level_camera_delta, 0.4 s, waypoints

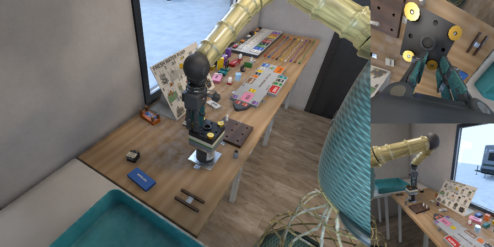R 36 551 690, 0 100 0, -47 0 -88, 31. Base. Camera 744, 0 63 78, 100 0 0

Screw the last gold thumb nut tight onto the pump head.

R500499501500500500482 B500500500
